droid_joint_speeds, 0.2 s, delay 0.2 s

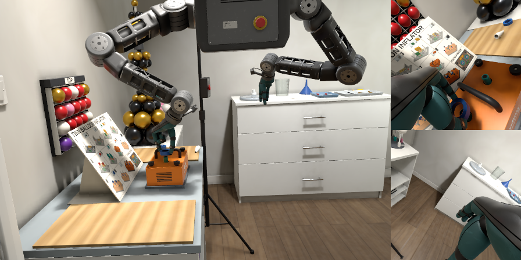R joints 5 43 -47 134 0 -83 61, 370 -139 254, 0 0 -100, 100 -1 0, 96, tips 15 -12 123, 21 106 124, 4 106 125, -13 107 122. L joints -53 60 -62 125 -46 -94 157, -67 314 138, -2 1 -100, -48 -88 0, 24, tips 15 -19 124, 15 -72 126, 6 -45 62, -11 -43 56. Torso joints 505. Base. Camera -1239 100 476, 97 7 -22, 6 -100 -6

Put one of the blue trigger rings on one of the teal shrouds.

[0.00, 0.00, 0.00, 0.00, 0.00, 0.00, 0.00, 0.00, 0.000, 0.000, 0.000, 0.000, 0.000, 0.000, 0.000, 0.000, 0.000, 0.000, 0.000, 0.000, 0.04, -0.06, 0.01, -0.09, 0.02, 0.05, -0.01, 0.91, -0.005, -0.003, -0.001, 0.000, 0.000, 0.000, 0.000, 0.000, 0.000, 0.000, 0.000, 0.000, 0.000, 0.000, 0.000, 0.00]
